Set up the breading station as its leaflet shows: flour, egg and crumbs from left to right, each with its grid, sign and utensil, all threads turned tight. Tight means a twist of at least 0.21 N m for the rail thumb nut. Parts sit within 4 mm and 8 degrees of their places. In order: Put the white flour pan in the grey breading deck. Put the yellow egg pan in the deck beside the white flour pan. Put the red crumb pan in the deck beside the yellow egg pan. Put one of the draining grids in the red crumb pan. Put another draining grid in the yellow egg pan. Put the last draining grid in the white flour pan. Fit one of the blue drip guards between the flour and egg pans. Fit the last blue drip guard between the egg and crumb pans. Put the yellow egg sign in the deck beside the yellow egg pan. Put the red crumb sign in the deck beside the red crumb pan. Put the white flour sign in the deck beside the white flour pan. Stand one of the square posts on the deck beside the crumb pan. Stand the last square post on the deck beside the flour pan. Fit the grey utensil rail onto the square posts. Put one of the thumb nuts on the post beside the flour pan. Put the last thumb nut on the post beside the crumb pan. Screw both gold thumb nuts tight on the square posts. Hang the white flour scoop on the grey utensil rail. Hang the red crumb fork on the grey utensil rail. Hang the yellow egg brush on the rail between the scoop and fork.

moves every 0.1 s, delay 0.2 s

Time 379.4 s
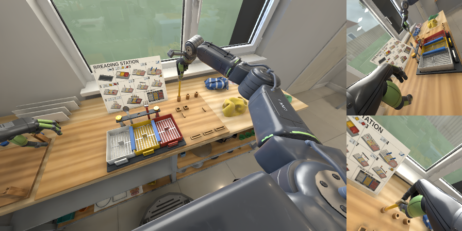C549 R514588413499600499472501596000t515537624i516554625m507544567r490540559l479539554e570553332 L381599313514597520445524420041t515481624i524425625m506425625r490460566l479461559e368558211

R456466493
R452473483m500501498r500501499l500501499
R454481471e477487500
R457487461
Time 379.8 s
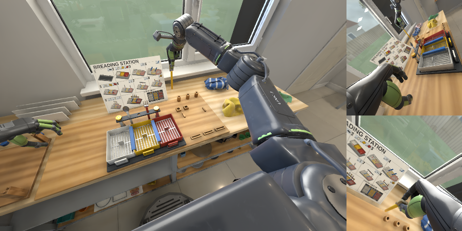C549 R498573411499600499472500596000t515537624i516554625m507544564r490541557l478541552e558545334 L382599313514597520445524420041t515481624i524425625m506425625r490460566l479461559e368558211

R459493457r499501499
R459497457
R458498458
R458499457500499500500e477495497
